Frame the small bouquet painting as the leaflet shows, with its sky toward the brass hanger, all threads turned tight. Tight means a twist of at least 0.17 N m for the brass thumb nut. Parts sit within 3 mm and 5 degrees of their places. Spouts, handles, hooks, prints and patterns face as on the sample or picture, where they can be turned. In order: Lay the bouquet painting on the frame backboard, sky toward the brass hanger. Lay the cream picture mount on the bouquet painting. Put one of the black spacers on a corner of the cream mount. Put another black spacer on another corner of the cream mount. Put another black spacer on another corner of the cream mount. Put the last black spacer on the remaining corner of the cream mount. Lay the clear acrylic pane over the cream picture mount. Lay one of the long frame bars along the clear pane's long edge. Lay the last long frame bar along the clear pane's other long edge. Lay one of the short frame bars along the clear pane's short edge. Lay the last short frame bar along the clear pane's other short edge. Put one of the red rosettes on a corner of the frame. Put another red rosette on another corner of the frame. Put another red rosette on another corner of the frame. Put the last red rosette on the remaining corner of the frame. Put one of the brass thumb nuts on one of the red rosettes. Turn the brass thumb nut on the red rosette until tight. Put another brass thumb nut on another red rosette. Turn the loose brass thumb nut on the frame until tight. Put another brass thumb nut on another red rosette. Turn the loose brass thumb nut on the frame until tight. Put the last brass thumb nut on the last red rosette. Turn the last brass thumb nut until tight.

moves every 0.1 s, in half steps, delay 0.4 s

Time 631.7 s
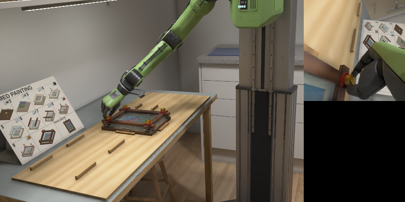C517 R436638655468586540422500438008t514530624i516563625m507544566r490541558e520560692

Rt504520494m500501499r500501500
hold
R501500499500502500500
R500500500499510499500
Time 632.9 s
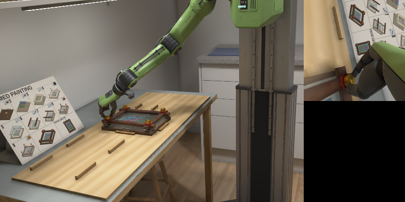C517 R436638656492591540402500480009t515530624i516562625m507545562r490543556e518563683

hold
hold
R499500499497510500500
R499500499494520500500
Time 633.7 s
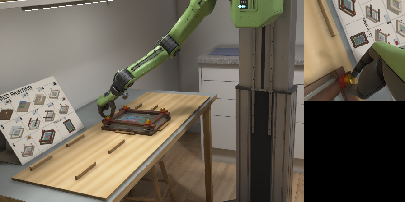C517 R436638656500593536400500501009t516530624i516562625m507545562r490543556e516564679

R499500499493524501500
R499500499494522503500
R499498499
R499500499500504500500
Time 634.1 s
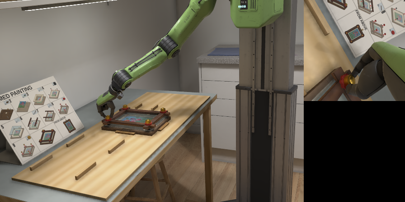C517 R436638656506595532402500519009t515530624i516562625m507545562r490543556e515564675

hold
hold
R499498499497510503500
R499498499494520503500
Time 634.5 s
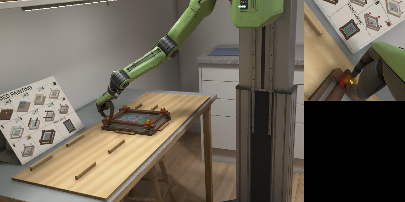C517 R436638656509595528404500529009t515530624i516562625m507545562r490543556e514564673

R499500499496522501500
R499500499496522501500
R497498500494524503500
R497498500494524503500
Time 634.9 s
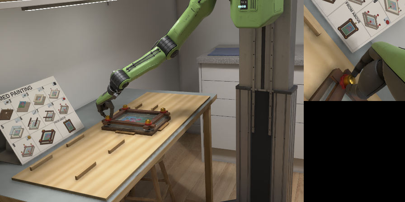C517 R436638656510596526407500536009t515530624i516562625m507545562r490543556e513564672

R500500500494524503500t505520493i502481493
R499500499496522504500
hold
R499498499500504500500
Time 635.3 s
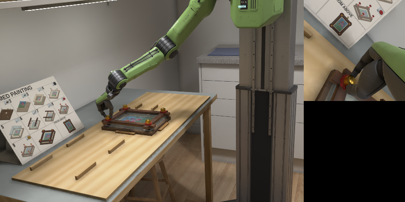C517 R436638656512597521414500551009t515530624i516562625m507545562r490543556e512564668

hold
hold
R499500499497510503500
R499498499496520504500
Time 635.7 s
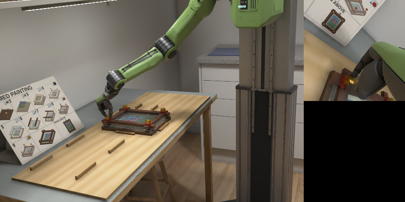C517 R436638656513598518420500560009t516530624i515562625m507545562r490543556e511564667

R499498499496522504500
R497500500496522504500
R497498500496524504500
R499498501496524504500
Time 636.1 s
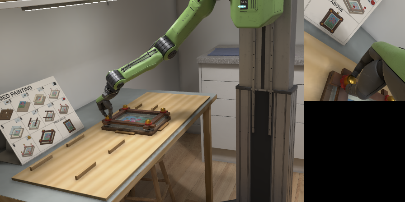C517 R436638656513598515424500566009t516530624i515562625m507545562r490543556e510564665

R497498500496522504500
R497498500497522506500
R497498500497514503500
hold
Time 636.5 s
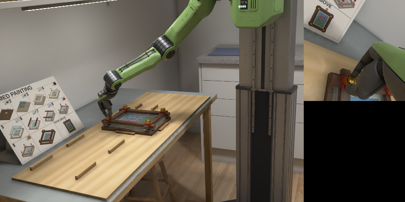C517 R436638656512599510437500578009t516530624i515562625m507545562r490543556e509563662

hold
R497498500499510504500
R497498500497520506500
R497498500497524506500
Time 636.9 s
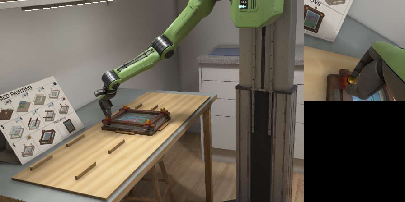C517 R436638656512599508445500584009t516530624i515562625m507545562r490543556e508562660

R497498500497522506500t503521493
R497498500497522506500
R499500501497524508500
R500498500497524508500
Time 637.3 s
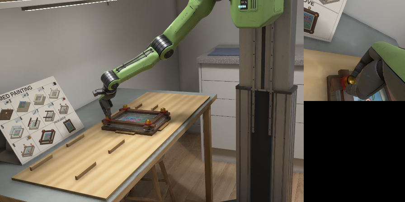C517 R436638656509599505455500589009t516530624i515562625m507545562r490543556e507561658

R500498500499522507500
R499500501499514504500
hold
R497498500
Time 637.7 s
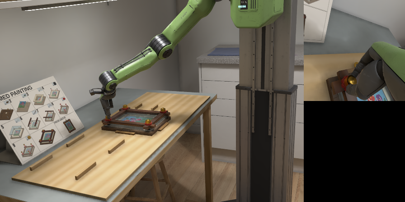C517 R436638656505600502471500596009t515530624i515562625m507545562r490543556e505560655

hold
R497498500500496500500t503516495i502485495
R497498500503474494500t501505499i501495499
R496500499506446486500t500499500i500501500
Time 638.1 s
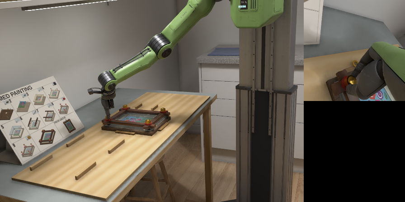C517 R436638656503600501477500597009t515530624i515562625m507545562r490543556e505560654

R496500499510418482500t500498500i500502500
R497500497514400480500t500497500i500503500
R501502496518394482500t499497500i500503500
R503502494520400486500i500503500
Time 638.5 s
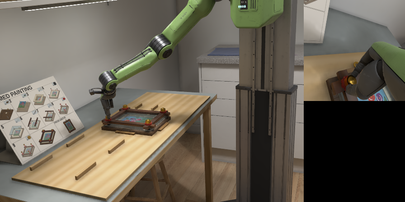C517 R436638656508600504459499591010t515529624i515563626m507545562r490543556e507561658

R503502494513436493500m500500502r500499501
Rm500499506r500499505
R499502499500496500500m500498507r500497507
Rm499499507r500498507
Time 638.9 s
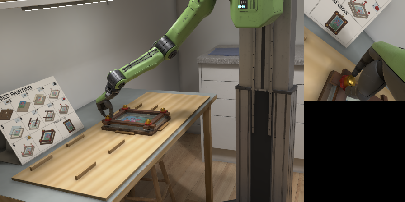C517 R436638656510596525408500539016t515525624i515567626m507545562r490543556e513564672

R500500500m499500505r500499505
R500498500500502500500t500505500i500495500m499501505r500500504
Ri500494500r500500502
Rt500505500i500494500m500500502
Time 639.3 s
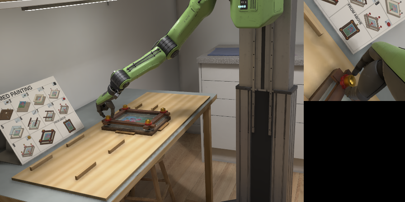C517 R436638656508596528404500528016t515525624i515568626m507543569r490540563e514564674

Rt501500500i500493500
Rt501504499i501494499
Rt501512497i502488496m500500498r500500498
Rt502520494i503482493m500500497r500500497
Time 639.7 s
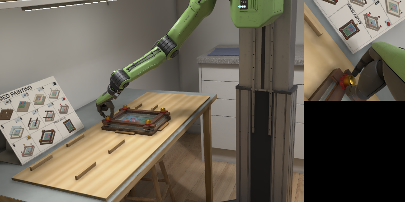C517 R436638656508596528404500529011t515528625i515564626m506544574r490540566e514564673

Rt502521493i503481492m500500497
Rt502522493i504480492m500500497r500500497
Rm500500497r500500497
Rm500500497
R501500499500502500500m500500497r500500497
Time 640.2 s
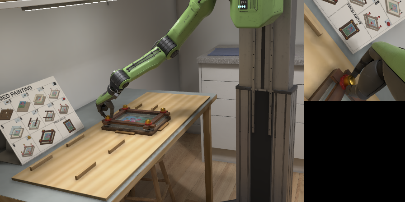C517 R436638656508596528404500529009t515529624i515562626m506544572r490540564e514564673

R501500499499506501500
R500500500497510500500m500500497r500501497
R500500500497512500500
R501500499497512500500t505521493m500500497r500501498
